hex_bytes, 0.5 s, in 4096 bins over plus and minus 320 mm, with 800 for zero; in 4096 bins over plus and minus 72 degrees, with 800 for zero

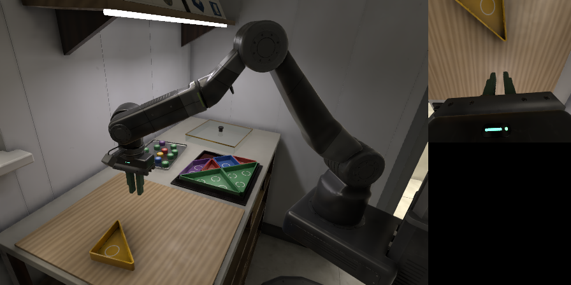R -209 447 599, 1 100 0, -96 1 28, 16. Base. Camera 548, 2 42 91, 100 -6 0

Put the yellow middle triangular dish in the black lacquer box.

B098888227F980B7C3DAA800800800
